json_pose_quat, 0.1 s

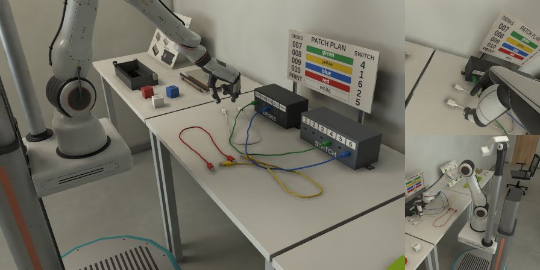R 641 103 83, 6 13 -99, 91 -41 0, 22, tips 21 36 176, 21 97 178, 9 62 106, -14 57 94, -30 55 85. Base. Camera -31 -1128 663, 36 81 -47, 89 -44 -7
{"arm": {"position": [0.641, 0.103, 0.083], "rotation": [0.038, -0.837, -0.542, -0.062], "gripper": 0.022, "thumb": [0.021, 0.036, 0.176], "index": [0.021, 0.097, 0.178], "middle": [0.009, 0.062, 0.106], "ring": [-0.014, 0.057, 0.094], "little": [-0.030, 0.055, 0.085]}, "base": [0.000, 0.000, 0.000]}

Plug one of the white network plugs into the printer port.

{"arm": {"position": [0.646, 0.121, 0.072], "rotation": [0.035, -0.837, -0.543, -0.063], "index": [0.021, 0.096, 0.178], "middle": [0.009, 0.062, 0.105]}}
